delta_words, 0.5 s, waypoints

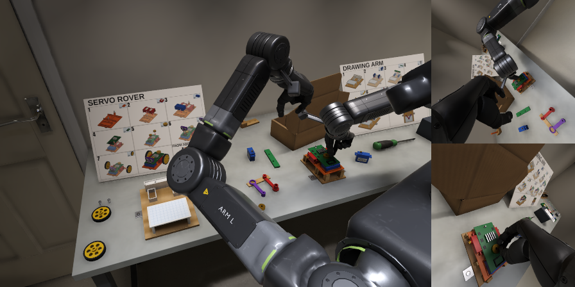R 373 586 757, 2 100 0, 60 -1 80, 0, tips 11 46 121, 24 57 126, 7 58 125, -10 40 66, -21 39 59. L 189 365 663, -9 95 29, -95 0 -30, 22, tips 15 -21 124, 16 -72 125, 6 -44 74, -10 -40 66, -22 -39 59. Base. Camera 667, -2 57 82, 100 4 0

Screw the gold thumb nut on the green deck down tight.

R up 5 near 2 tipleft 1 open 32t524464506i500500500m500500500r500500500l500500500 L left 2 down 1 away 1 tipaway 0 open 1t500500500i500501500m500500500r500500500l500500500 B500500501
